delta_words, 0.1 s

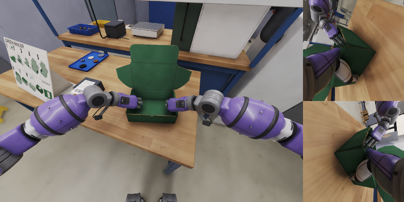R 115 452 332, 2 82 58, -100 2 0, 5, tips 14 34 125, 21 54 125, 4 53 125, -13 53 122. L -103 446 347, 2 81 58, -100 -4 8, 29, tips 15 -29 123, 22 -75 126, 4 -71 125, -13 -67 122. Base. Head 0 50. Camera 476, 0 77 64, 100 0 0

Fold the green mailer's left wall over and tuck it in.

R right 2 down 7 tipaway 1 close 5t501512496i500493498m500496498r501499499 L left 2 up 2 away 2 tipright 1 close 19t502483495i498517496m501507499r500500500 B500500500
